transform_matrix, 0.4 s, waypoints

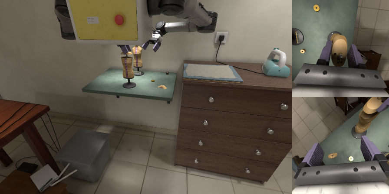R 392 -61 1112, -63 38 -68, 52 86 0, 94. L 350 93 1096, -8 -42 -90, -100 8 5, 41. Base. Camera -642 -305 1340, 83 23 -51, 25 -97 -3
right matrix: -0.581 0.518 -0.628 0.392 0.349 0.856 0.383 -0.061 0.735 0.003 -0.678 1.112; gripper: 0.094
left matrix: -0.053 -0.995 -0.083 0.350 -0.901 0.084 -0.425 0.093 0.430 0.053 -0.901 1.096; gripper: 0.041
base: 0.000 0.000 0.000

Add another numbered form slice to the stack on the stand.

right matrix: -0.581 0.518 -0.628 0.392 0.349 0.856 0.383 -0.061 0.735 0.004 -0.678 1.112
left matrix: -0.053 -0.995 -0.083 0.350 -0.901 0.084 -0.425 0.093 0.430 0.052 -0.901 1.072; gripper: 0.052
